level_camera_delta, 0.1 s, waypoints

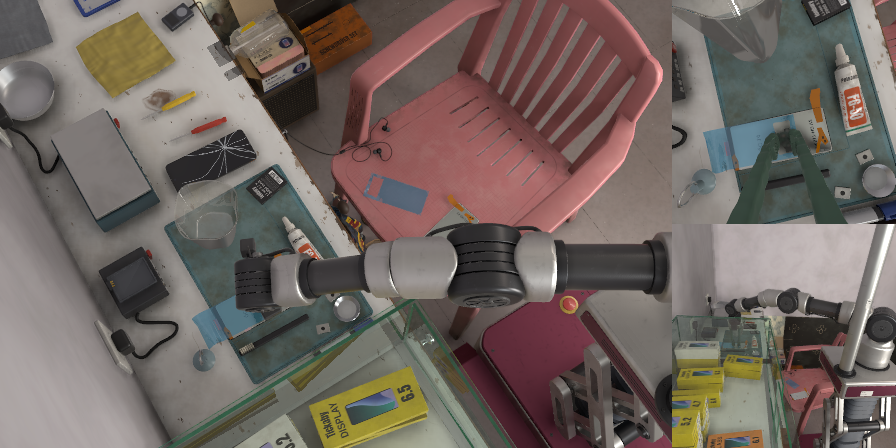R -163 1506 413, -8 98 18, 88 -1 48, 15. Camera 2442, -2 94 35, 100 2 0

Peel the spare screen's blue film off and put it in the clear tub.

R498513497500500500501
